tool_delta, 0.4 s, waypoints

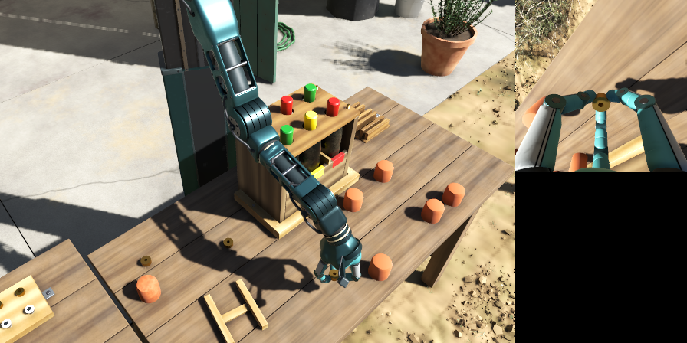R 191 972 582, 0 100 0, -83 0 56, 21, tips 0 -18 151, 16 9 152, -17 10 152. Base. Camera 1037, 0 72 70, 100 0 0

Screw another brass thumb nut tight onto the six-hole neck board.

R481426364496496452485t500509496i488493494m513492493 B500500500
